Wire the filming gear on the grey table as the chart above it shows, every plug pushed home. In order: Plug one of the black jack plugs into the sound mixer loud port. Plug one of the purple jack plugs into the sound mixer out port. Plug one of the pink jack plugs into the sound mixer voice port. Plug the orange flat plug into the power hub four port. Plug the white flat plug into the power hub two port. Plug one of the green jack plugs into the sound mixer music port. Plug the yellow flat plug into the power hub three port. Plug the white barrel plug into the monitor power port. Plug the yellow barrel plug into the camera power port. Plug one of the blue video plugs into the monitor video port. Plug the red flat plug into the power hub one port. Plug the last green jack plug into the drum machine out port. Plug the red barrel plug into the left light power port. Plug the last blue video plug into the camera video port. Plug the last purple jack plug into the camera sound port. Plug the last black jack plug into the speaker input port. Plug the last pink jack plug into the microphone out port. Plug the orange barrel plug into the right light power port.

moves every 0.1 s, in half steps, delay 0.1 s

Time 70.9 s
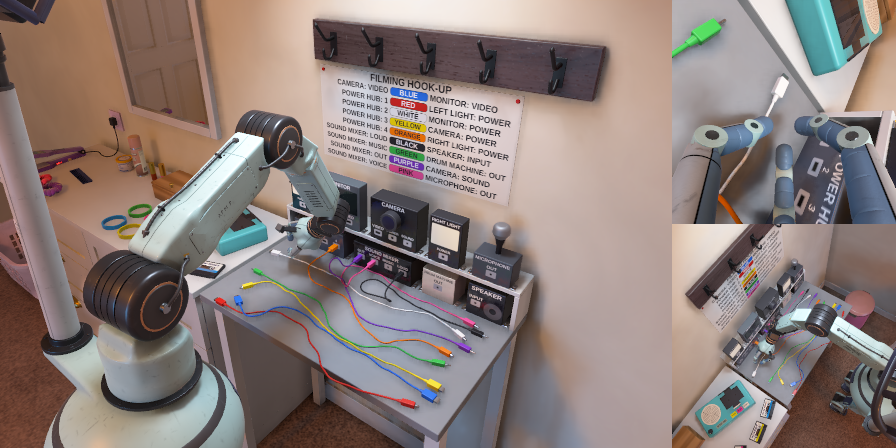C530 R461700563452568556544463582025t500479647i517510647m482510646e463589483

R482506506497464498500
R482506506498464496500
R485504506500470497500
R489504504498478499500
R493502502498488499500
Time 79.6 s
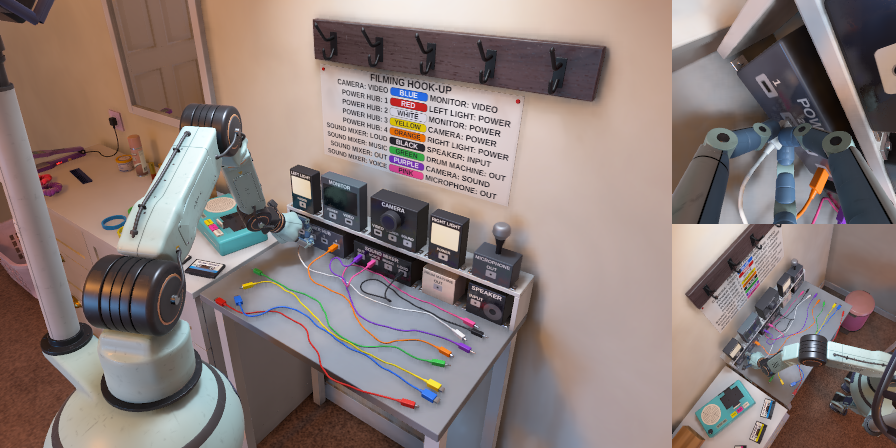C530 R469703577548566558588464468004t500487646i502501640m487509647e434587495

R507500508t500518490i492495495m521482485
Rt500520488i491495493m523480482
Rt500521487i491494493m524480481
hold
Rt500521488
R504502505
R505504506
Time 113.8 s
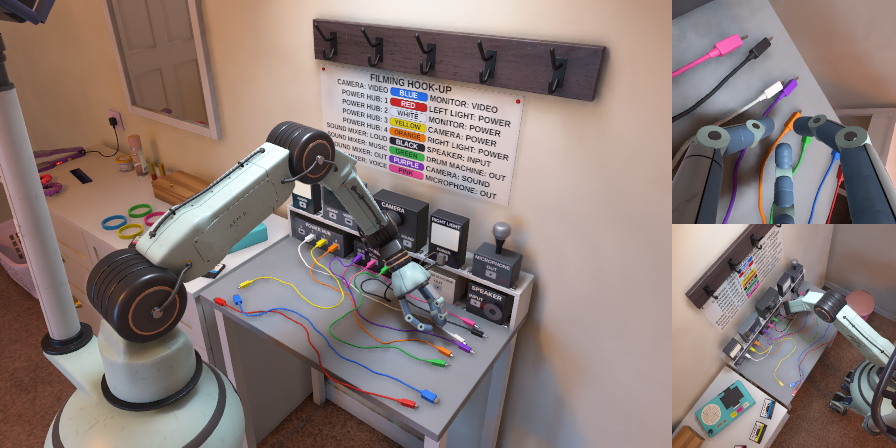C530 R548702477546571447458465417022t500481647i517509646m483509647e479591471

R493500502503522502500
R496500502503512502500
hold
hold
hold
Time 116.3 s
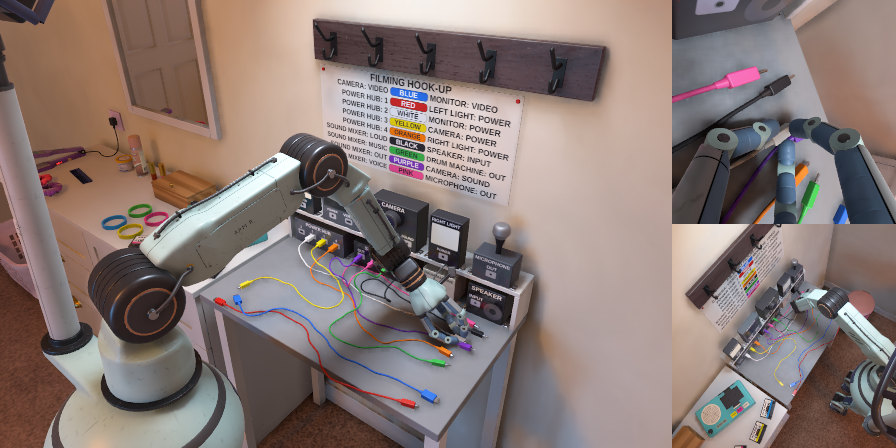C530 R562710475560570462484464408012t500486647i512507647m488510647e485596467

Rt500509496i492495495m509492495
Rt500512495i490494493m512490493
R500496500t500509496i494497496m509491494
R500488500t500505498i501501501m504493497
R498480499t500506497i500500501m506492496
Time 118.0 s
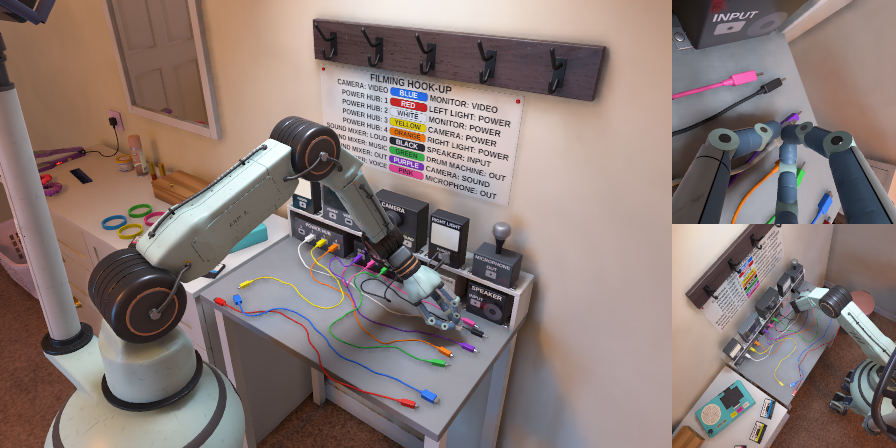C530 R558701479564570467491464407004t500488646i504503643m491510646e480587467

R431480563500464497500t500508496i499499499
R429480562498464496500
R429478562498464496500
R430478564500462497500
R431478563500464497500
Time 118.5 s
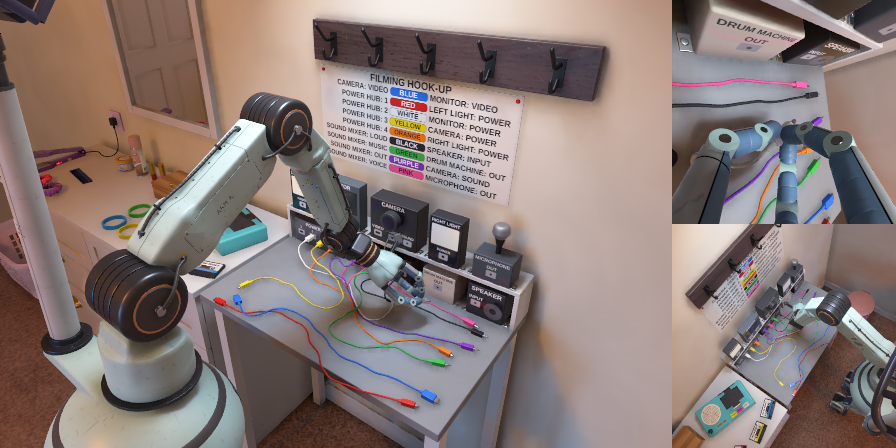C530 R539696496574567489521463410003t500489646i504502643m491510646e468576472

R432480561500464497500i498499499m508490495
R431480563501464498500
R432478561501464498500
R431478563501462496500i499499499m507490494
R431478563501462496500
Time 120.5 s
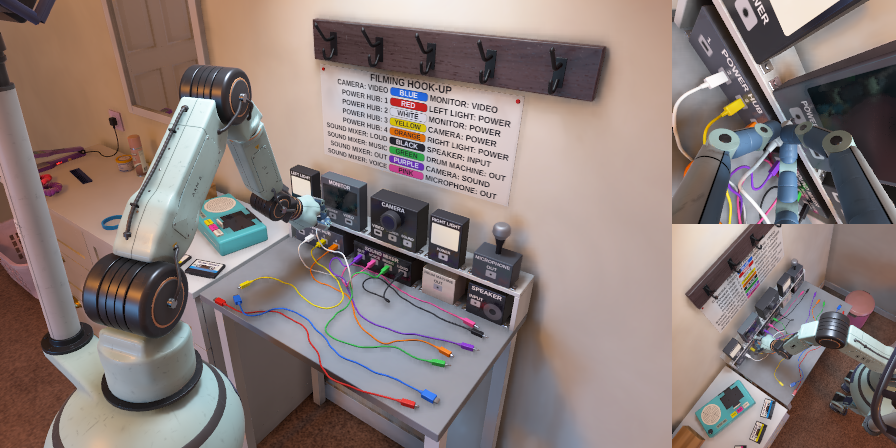C530 R483678560545559567588460476003t500488646i504502643m492510646e442565478

hold
hold
R502500501500502500500
R502500504502506501500
R502500504502510501500
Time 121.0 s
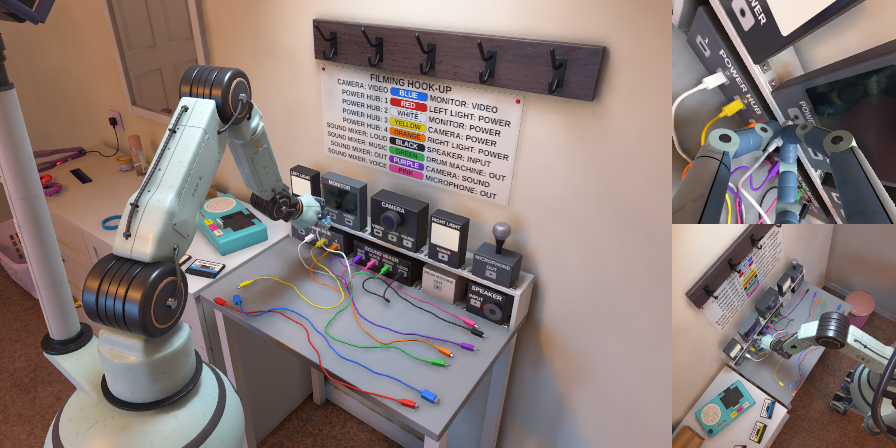C530 R483678561546559567588460475003t500489646i505503643m492510646e442565479

R502500504501510498500
R504502505
R508504503
R507504501
R504502501
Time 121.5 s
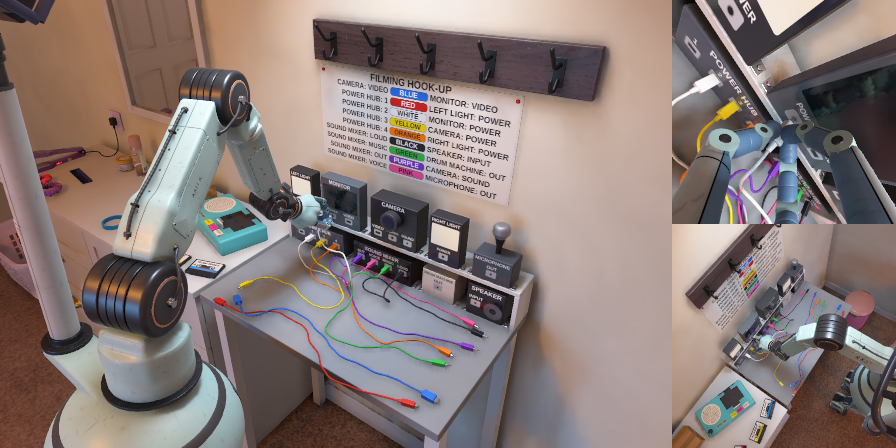C530 R484679562550558565586460470003t500489646i505502643m492510646e441567480

R504500505
R504498505
R505498506i499500500m506488494
R507498508t500510495i498499499m508487493
R505500506i495497497m509487492
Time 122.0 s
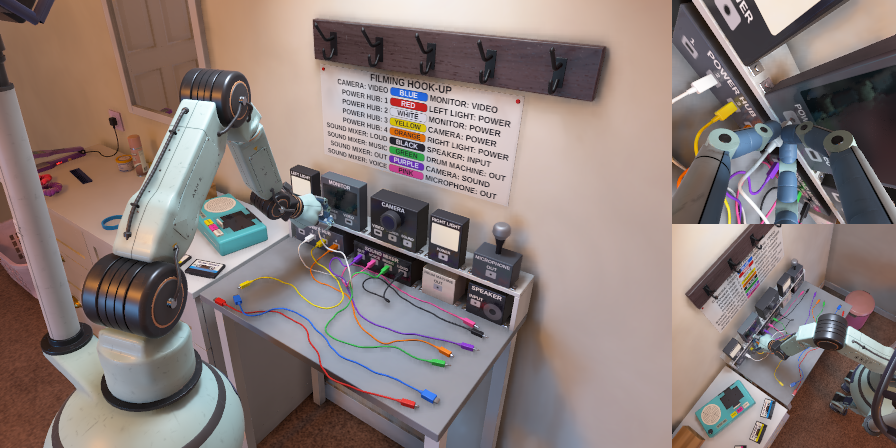C530 R485679562550558565586460470003t500488646i505503643m492509646e442567480

Rt500511494m510487492
hold
hold
Rt500516491i490494492m515484487
R505500504t500517490i488493491m517483486
R507498508
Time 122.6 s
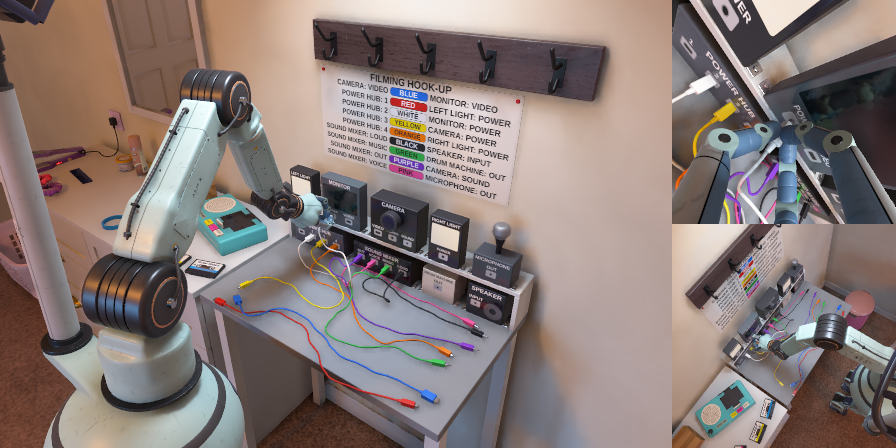C530 R485678563550558565586460470002t500489646i504502642m492509646e442567480

R508500509i489495493
R508500509i490495494m517483486
R509502512
R510502513
R511502511
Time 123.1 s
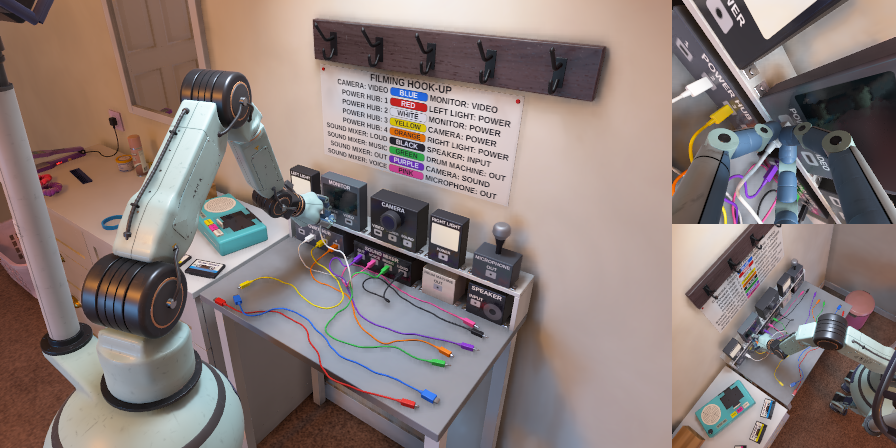C530 R486678564550558565586460470001t500489646i503501641m492509646e442567480

hold
R510504510
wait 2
R504504505t500509496i496498498m509491494
R500504500t500501500i499500500m501500500
R500504500t500498500i502501500m498501500
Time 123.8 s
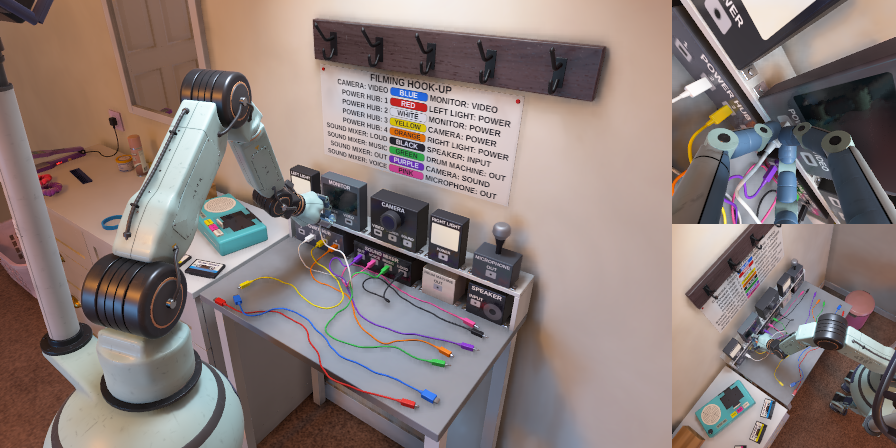C530 R486678564550558565586460470001t500489646i503501641m492509646e442567480

Rt500496500i504502500m496502500
hold
R498500496
R488492486i503502501m498500500
R478486473t500498500i505504503m498499500
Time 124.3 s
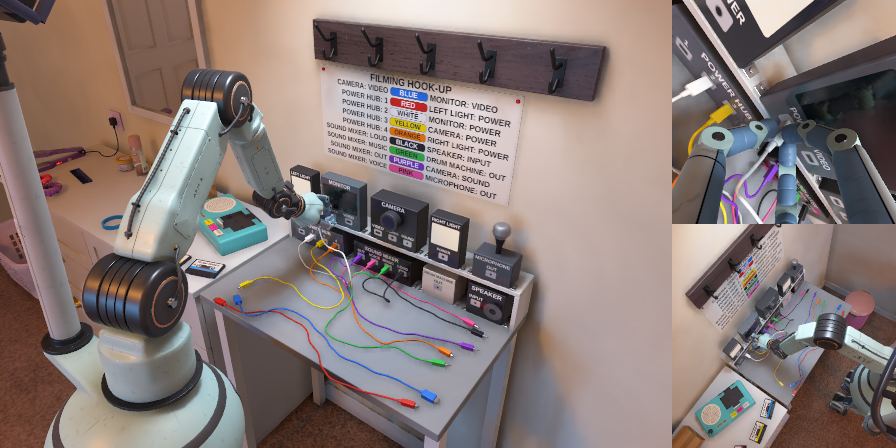C530 R486678563550558565586460470010t500484646i506503641m488511646e442567480

R466484459500498500500i507505503m497498500
R460484454499494502500i507504503
R461492459499482502500i505503503
R468502470499468502500
R476508479499464502500
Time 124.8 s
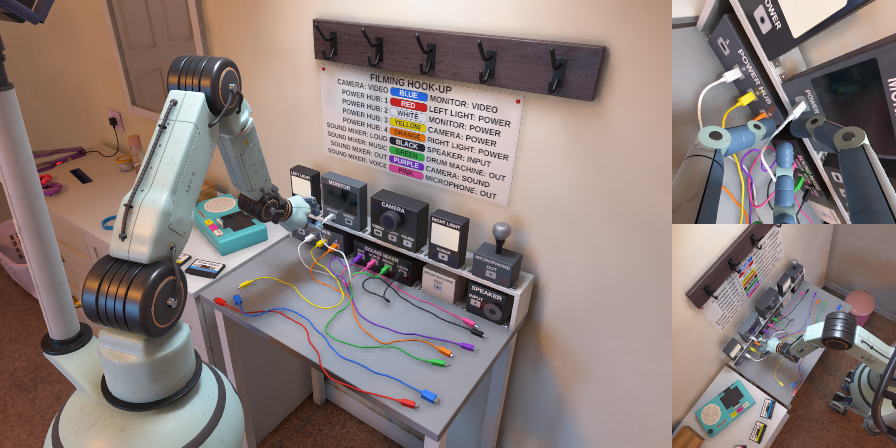C530 R476675552543558569589460479018t500482646i515508646m485509646e439560475

R482512484497462500500t500499500i501501500
R484514488497462500500
R486514492496462502500
R486514492496464502500
R486516492497462500500
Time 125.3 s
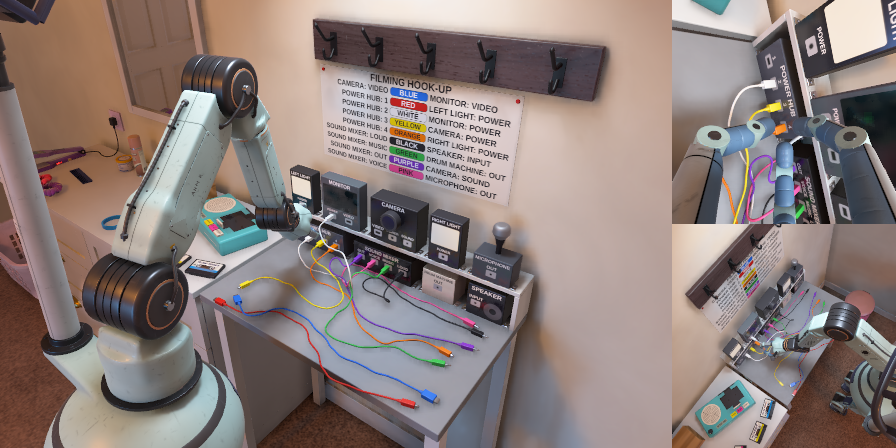C530 R471678549519560578591460509020t500481646i516509646m485509646e447559471

R485516493499462502500
R488514493497462500500
R488514493498462499500
R485514493497462500500
R485514493497464500500
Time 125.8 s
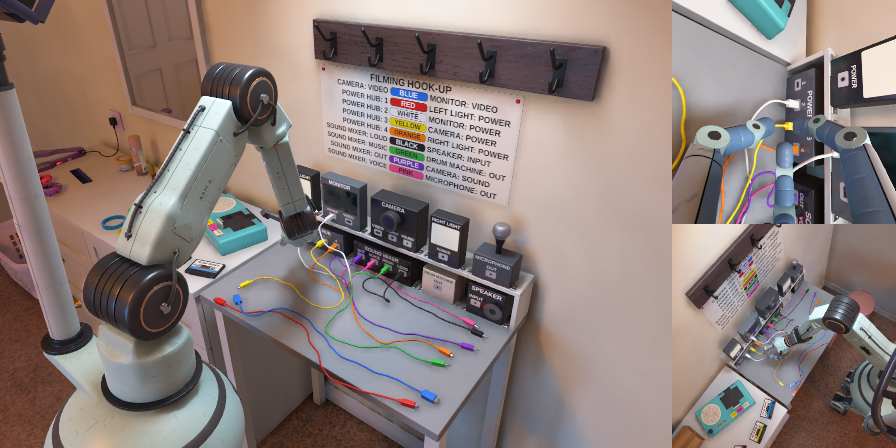C530 R466682547491562578583461541020t500481646i516509646m485509646e455563470

R485514493498464499500
R485514493498462499500
R485514493497462500500
R485514493497462500500
R486514495498462499500
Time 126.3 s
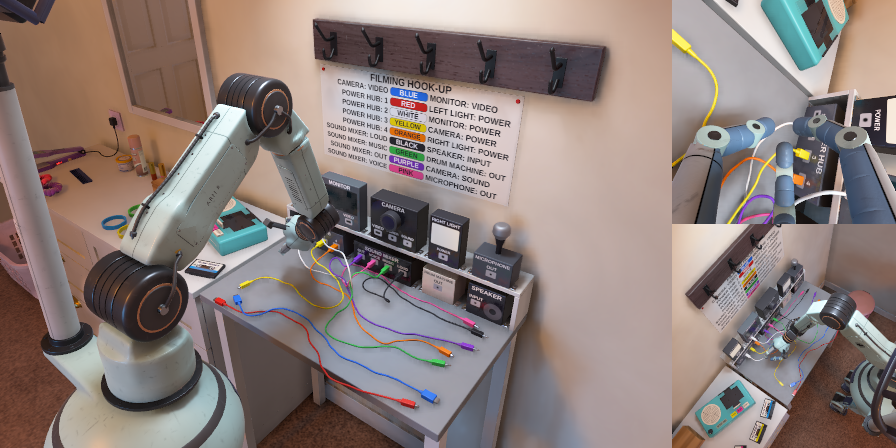C530 R461686545463564567561462570020t500481646i516509646m485509646e461568471

R486514495498464499500
R484514495497464498500
R484514495497464498500
R484514495498462499500
R485514496498462499500
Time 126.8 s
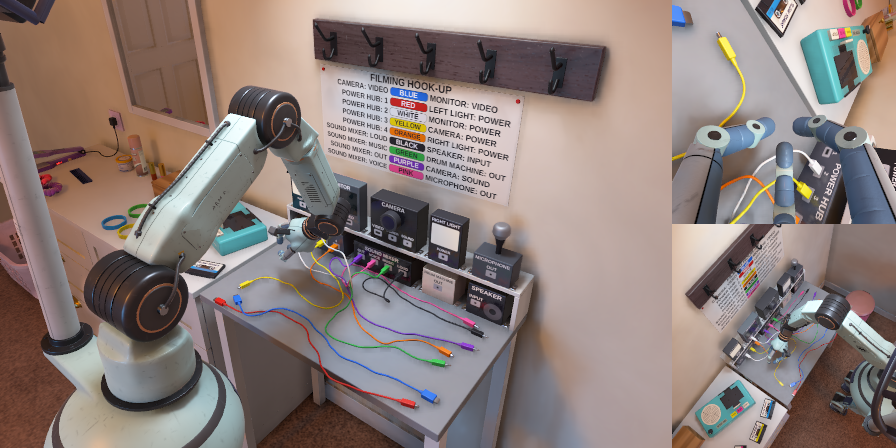C530 R456690543443566549532462587020t500481646i516509646m485509646e464575474

R485514496498464499500
R484514495500464497500
R484514495500464497500
R484514495498464499500
R484514495498464499500
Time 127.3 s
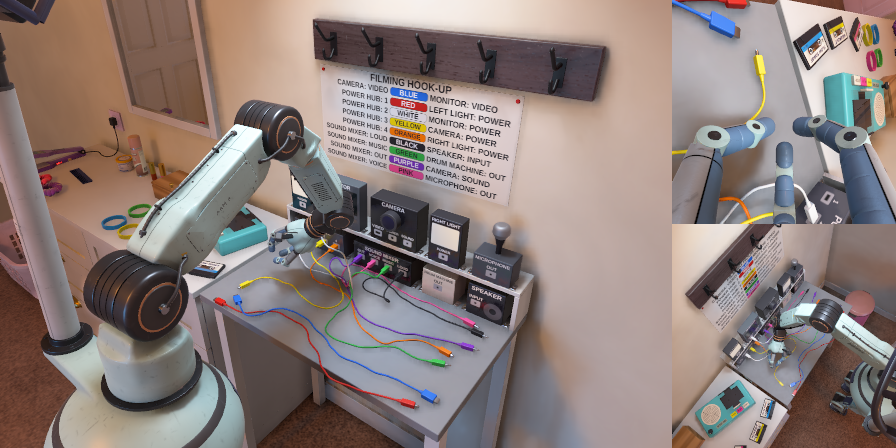C530 R452693541432567529503463593020t500481646i516509646m485509646e464583479

R482514496500464497500
R482514496500462497500
R482514496500462497500
R482514496500464497500
R482512496501464498500
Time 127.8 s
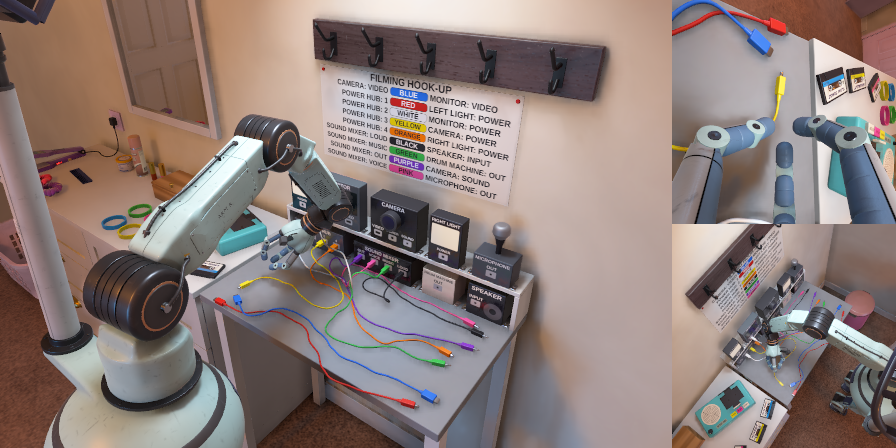C530 R447698539428569500466464587020t500481646i516509646m485509646e462592485

R482514496501464498500
R484514495500464497500
R481514495500464497500
R482512496500470497500
R488508499500478500500
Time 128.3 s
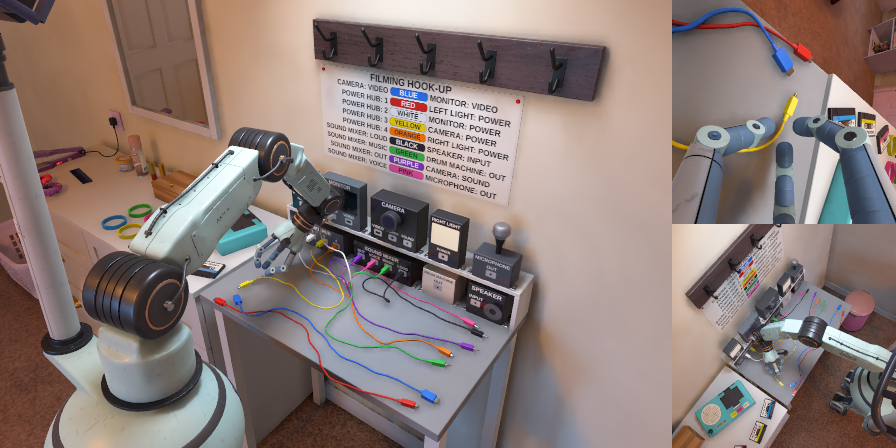C530 R442701537432571479440464572020t500481646i516509646m485509646e457600491

R494504498500488500500
hold
hold
hold
R477508500500484500500
R454516497500470500500
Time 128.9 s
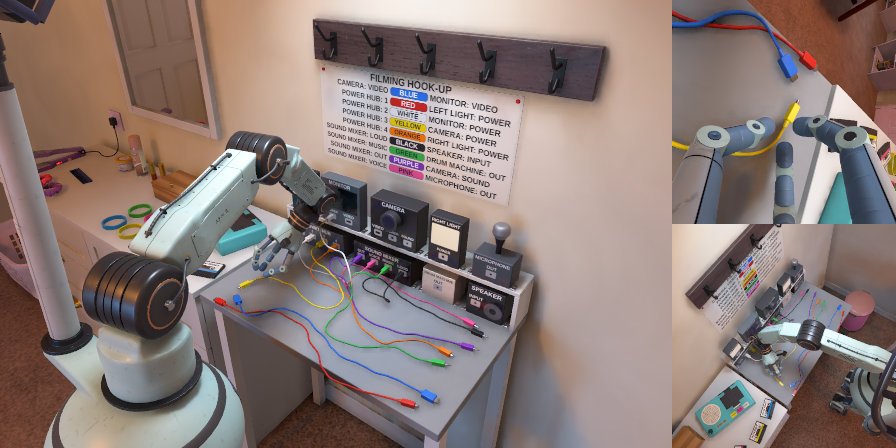C530 R441702536435571472433465565020t500481646i516509646m485509646e454602493

R444520497499466502500
R450522496499468502500
R467526497500478500500
R486526499
R496518499500498500500
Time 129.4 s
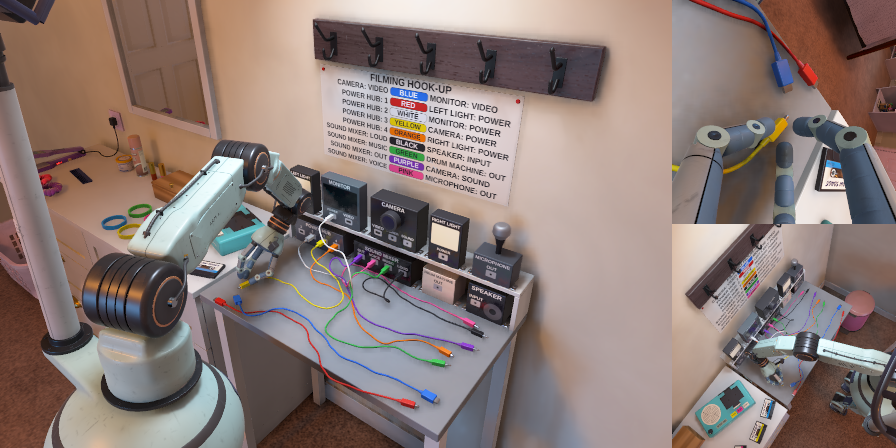C530 R429708535445571455418465545020t500481646i516509646m485509646e445609498

hold
R500502500
Rt500500501m499500501
Rt500504501i496498501m503498501
R500504500i496498500
R501506498t500505500i496498500m505497500
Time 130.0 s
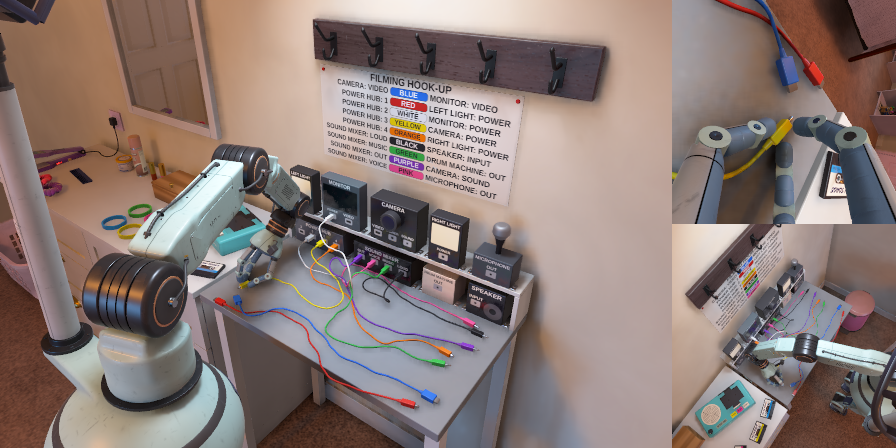C530 R429710535446571455417465544019t500483646i516509647m485509647e444611499

Rt500504500i495497499m505497499
Rt500502499i496497498m505496497
Rt500505497i492495495m509493494
Rt500508495i490494493m512490491
R499502502i492496495m511491493
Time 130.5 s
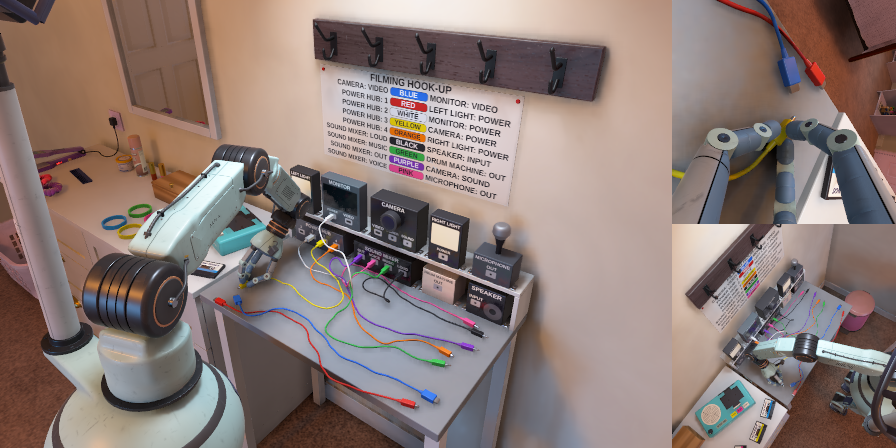C530 R429711535446570455417465544008t500488646i508505645m489508647e444611499

Rt500507497i497498499m508491495
R500496500t500506498i499500501m507491496
R500490500t500505498i500500501
R500480500m507491495
R500472500t500506497
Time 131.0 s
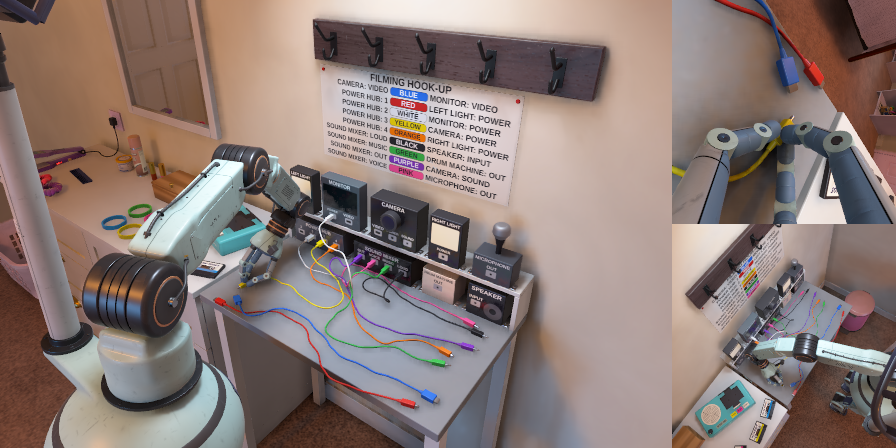C530 R429710535445571455418465544004t500488646i504503643m490508647e444611499

R500468500
R500472500
R500482500i499499499m505491495
Rt500505498i502501501m502493498
hold
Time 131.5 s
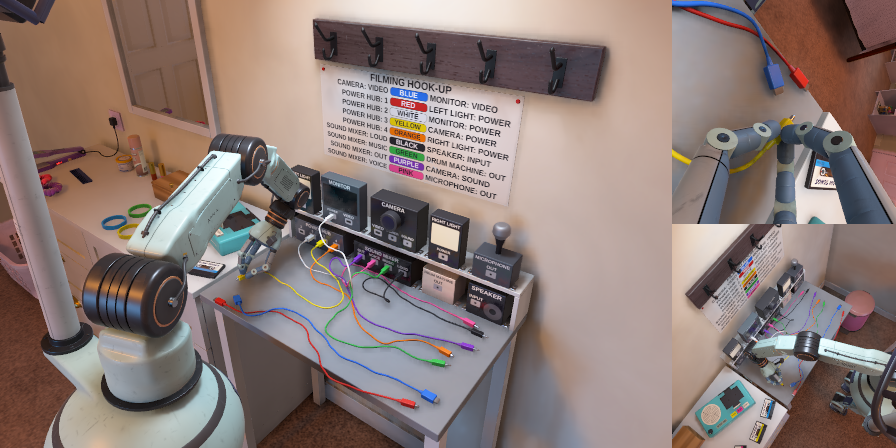C530 R429703535446571455418464544004t500487646i504503643m490508646e444605498

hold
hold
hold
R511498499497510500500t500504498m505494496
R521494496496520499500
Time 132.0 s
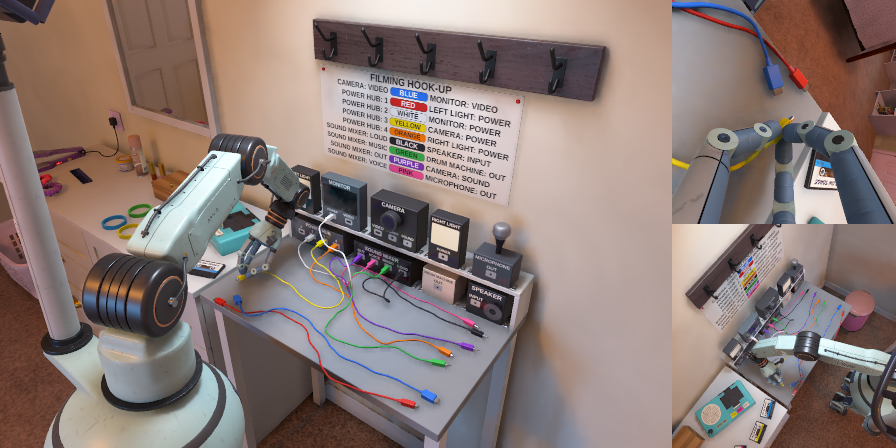C530 R429703535445571455418464544006t500488646i506503644m488507647e444605498

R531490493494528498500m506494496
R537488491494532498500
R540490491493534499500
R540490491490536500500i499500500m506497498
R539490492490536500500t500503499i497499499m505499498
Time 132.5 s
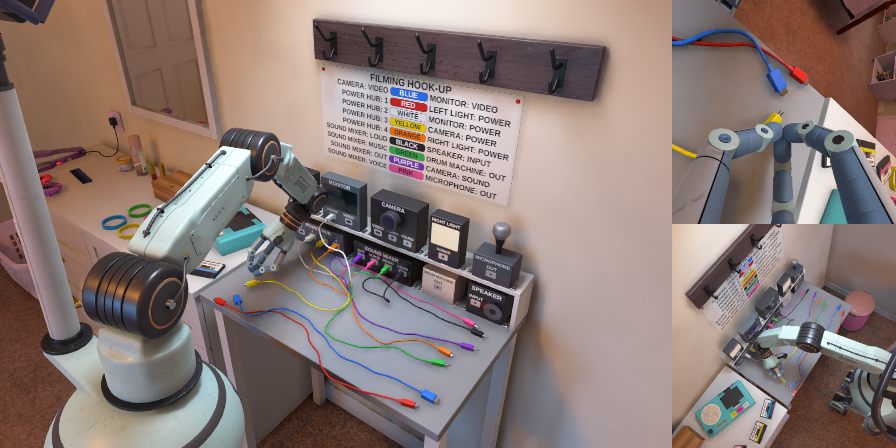C530 R437700533436569467432469566001t500490645i506504644m492503644e452601493

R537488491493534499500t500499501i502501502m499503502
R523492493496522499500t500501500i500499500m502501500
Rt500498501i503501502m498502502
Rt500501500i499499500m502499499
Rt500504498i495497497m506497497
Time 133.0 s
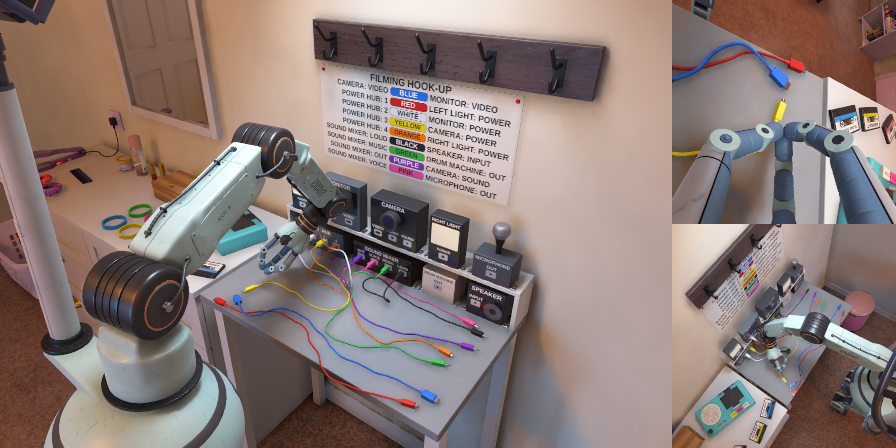C530 R444698532429567479450473582002t500490646i507504645m492504646e459597489

R496502502503490500500t500503498i496498497m504498497
R492506504507474501500t500497500i502502500m497502500
R488508506510464500500t500491501i508505501m492505501
R485508506510462500500t500491502i509505502m491505502
R485510506510464500500
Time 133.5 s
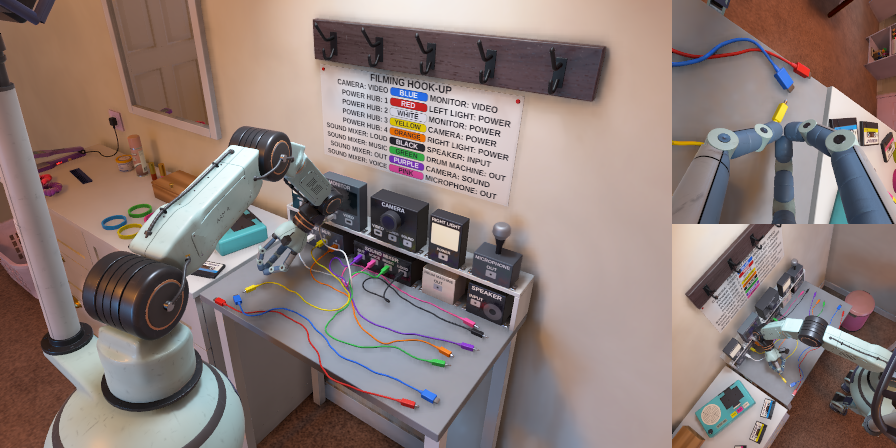C530 R443699532432568472439470574003t500490645i508504645m492504645e456600491

R485516506509464502500
R491512505507476501500
R496506502503490500500
hold
hold
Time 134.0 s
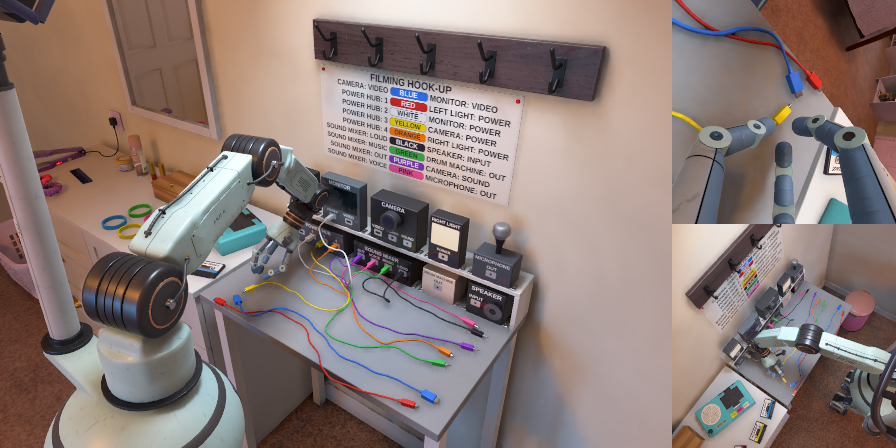C530 R440702534442571459421465551020t500482647i516509646m484509647e451605495

R477516487
R457534474500502500500
R465538480
R486532492
R497518498
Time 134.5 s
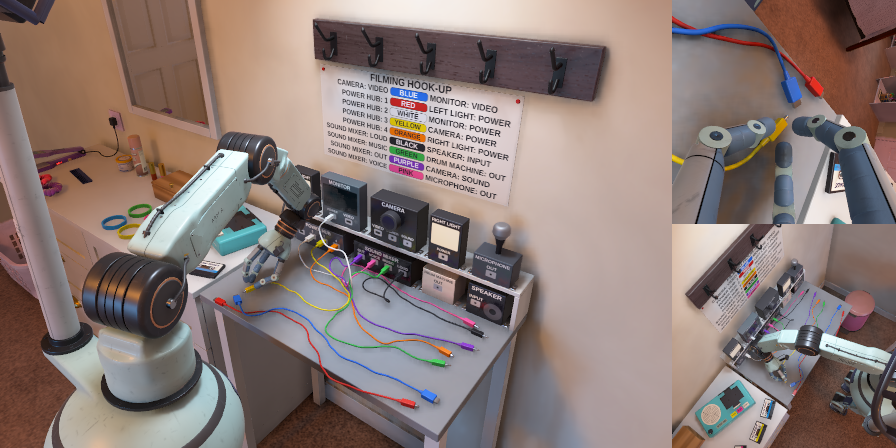C530 R434708530442571460422465551020t500482647i516509647m484509647e449604495

R500506500
hold
hold
R499504502t500505500i496498500m504498500
R500508503
Rt500505500i495498500m505498500
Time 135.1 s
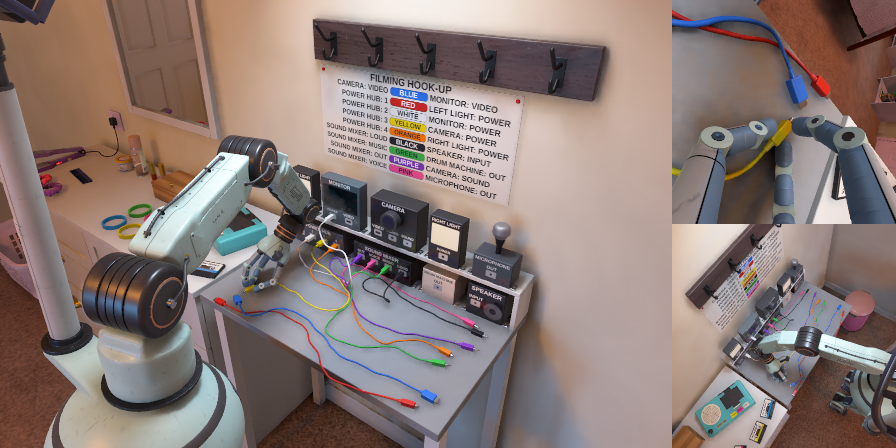C530 R433710530442571460422465551015t500485646i515508647m486508647e449606496

Rt500499501i495498500m500499500
Rt500502499i496498498m504496497
Rt500505497i493496495m508493494
Rt500508495i491494493m512491492
Rt500508496m511491493
